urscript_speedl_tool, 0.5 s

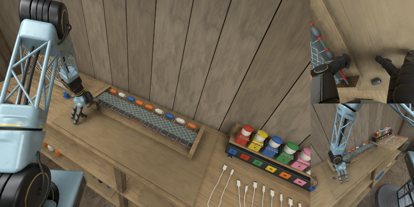R -380 827 851, 21 97 14, -80 25 -54, 80, tips 0 -53 176, 30 124 158, 0 50 178, -30 125 157. Base. Camera 878, 5 65 76, 100 -7 0

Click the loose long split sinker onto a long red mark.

speedl(in_tool([0.001, 0.013, -0.005, 0.00, 0.00, 0.00]), a=5)
rq_move(121)
set_thumb([0.000, 0.000, 0.000])
set_index([0.000, 0.000, 0.000])
set_middle([0.000, 0.000, 0.000])
set_ring([0.000, 0.000, 0.000])
set_base([0.000, 0.000, 0.000])
